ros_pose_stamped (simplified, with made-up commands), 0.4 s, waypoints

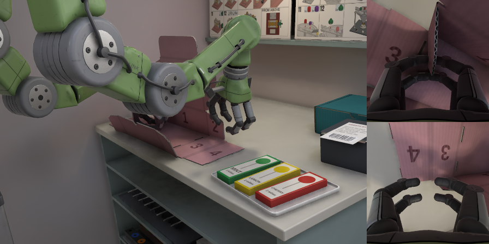R 508 15 933, -1 30 -96, -3 95 30, 25, tips 18 -21 131, 18 20 130, -18 20 130, -18 -20 130. L 448 313 885, 34 9 -94, 47 -88 9, 0, tips 19 9 131, 18 -5 132, -18 -3 127, -18 8 127. Base. Camera -109 -805 1273, 49 82 -29, 84 -53 -12
right_pose: {position: {x: 0.5077, y: 0.0148, z: 0.9332}, orientation: {x: 0.017, y: -0.989, z: -0.149, w: 0.003}}
right_gripper: {position: 0.0253}
right_thumb: {thumb_x: 0.0182, thumb_y: -0.0213, thumb_z: 0.1306}
right_index: {index_x: 0.0184, index_y: 0.0200, index_z: 0.1304}
right_middle: {middle_x: -0.0184, middle_y: 0.0198, middle_z: 0.1303}
right_ring: {ring_x: -0.0184, ring_y: -0.0200, ring_z: 0.1302}
left_pose: {position: {x: 0.4479, y: 0.3128, z: 0.8847}, orientation: {x: 0.953, y: 0.245, z: 0.179, w: 0.001}}
left_gripper: {position: 0.0000}
left_thumb: {thumb_x: 0.0186, thumb_y: 0.0091, thumb_z: 0.1307}
left_index: {index_x: 0.0184, index_y: -0.0050, index_z: 0.1321}
left_middle: {middle_x: -0.0184, middle_y: -0.0032, middle_z: 0.1265}
left_ring: {ring_x: -0.0184, ring_y: 0.0076, ring_z: 0.1270}
base: {forward: 0.0000, left: 0.0000, turn_left: 0.000}

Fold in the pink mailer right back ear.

right_pose: {position: {x: 0.5434, y: 0.0314, z: 0.8985}, orientation: {x: 0.017, y: -0.989, z: -0.149, w: 0.003}}
right_gripper: {position: 0.0260}
right_thumb: {thumb_x: 0.0182, thumb_y: -0.0215, thumb_z: 0.1308}
right_index: {index_x: 0.0184, index_y: 0.0207, index_z: 0.1305}
right_middle: {middle_x: -0.0184, middle_y: 0.0211, middle_z: 0.1304}
right_ring: {ring_x: -0.0184, ring_y: -0.0210, ring_z: 0.1300}
left_pose: {position: {x: 0.4436, y: 0.3103, z: 0.8680}, orientation: {x: 0.953, y: 0.242, z: 0.184, w: 0.007}}
left_thumb: {thumb_x: 0.0184, thumb_y: -0.0034, thumb_z: 0.1214}
left_index: {index_x: 0.0184, index_y: 0.0150, index_z: 0.1160}
left_middle: {middle_x: -0.0184, middle_y: 0.0138, middle_z: 0.1170}
left_ring: {ring_x: -0.0184, ring_y: -0.0112, ring_z: 0.1165}
